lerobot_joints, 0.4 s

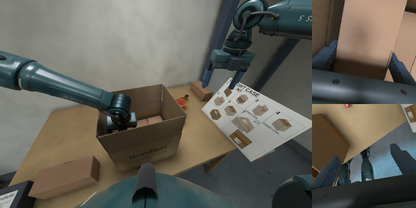R joints 133 50 -119 98 -64 92 50, 450 -273 386, 0 0 -100, -16 -99 -1, 94. L joints 114 23 -127 119 -98 69 107, 411 128 187, 26 20 -95, 24 -96 -14, 88. Torso joints 482. Base. Head -4 41. Camera 114 -6 598, 75 -5 -66, -7 -100 0
{"right_j1.pos": 132.7, "right_j2.pos": 50.4, "right_j3.pos": -118.9, "right_j4.pos": 97.6, "right_j5.pos": -63.6, "right_j6.pos": 92.1, "right_j7.pos": 50.1, "right_grip.pos": 86, "left_j1.pos": 114.3, "left_j2.pos": 23.5, "left_j3.pos": -126.8, "left_j4.pos": 119.4, "left_j5.pos": -98.4, "left_j6.pos": 68.5, "left_j7.pos": 106.9, "left_grip.pos": 80, "t1.pos": 481.8, "forward.pos": 0.0, "left.pos": 0.0, "turn_left.pos": 0.0, "pan.pos": -4.0, "tilt.pos": 41.1}

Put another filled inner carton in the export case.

{"right_j1.pos": 132.7, "right_j2.pos": 50.3, "right_j3.pos": -118.9, "right_j4.pos": 97.7, "right_j5.pos": -63.6, "right_j6.pos": 92.1, "right_j7.pos": 50.3, "right_grip.pos": 86, "left_j1.pos": 114.3, "left_j2.pos": 23.7, "left_j3.pos": -126.8, "left_j4.pos": 119.6, "left_j5.pos": -98.6, "left_j6.pos": 68.6, "left_j7.pos": 107.0, "left_grip.pos": 91, "t1.pos": 482.0, "forward.pos": 0.1, "left.pos": 0.1, "turn_left.pos": 0.0, "pan.pos": -4.0, "tilt.pos": 41.1}
